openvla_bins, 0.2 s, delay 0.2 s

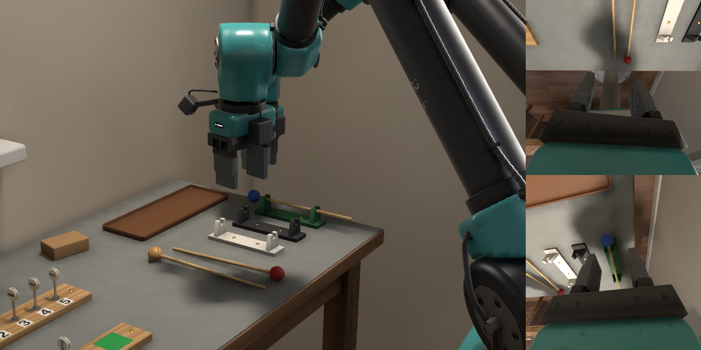R -7 -28 1685, -1 95 31, 54 -26 80, 44. L -32 -2 1337, -1 95 32, 69 -23 69, 55. Camera 622, 1 -95 -33

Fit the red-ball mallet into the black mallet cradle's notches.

159 105 135 128 128 128 121 134 151 147 127 116 124 88
